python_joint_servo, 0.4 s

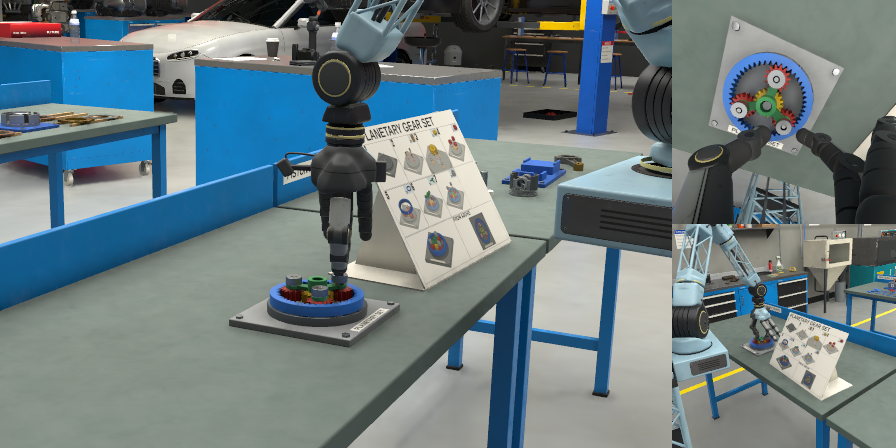R joints -57 31 -27 125 29 30 68, 493 293 955, 0 1 -100, 49 -87 0, 33, tips 0 -30 176, 30 120 161, 0 27 178, -30 121 160. Torso joints 566. Camera -345 1546 1351, 55 -81 -22, -82 -57 3
arm.servo_j([-0.996, 0.547, -0.477, 2.179, 0.512, 0.519, 1.192])
arm.gripper.move(0.033)
arm.move_thumb(0.000, -0.030, 0.176)
arm.move_index(0.030, 0.120, 0.161)
arm.move_middle(0.000, 0.027, 0.178)
arm.move_ring(-0.030, 0.121, 0.160)
torso.move(0.566)

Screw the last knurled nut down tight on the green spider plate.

arm.servo_j([-0.972, 0.544, -0.450, 2.176, 0.484, 0.515, 1.110])
arm.gripper.move(0.029)
arm.move_thumb(0.000, -0.027, 0.176)
arm.move_index(0.030, 0.126, 0.156)
arm.move_middle(0.000, 0.024, 0.178)
arm.move_ring(-0.030, 0.124, 0.157)
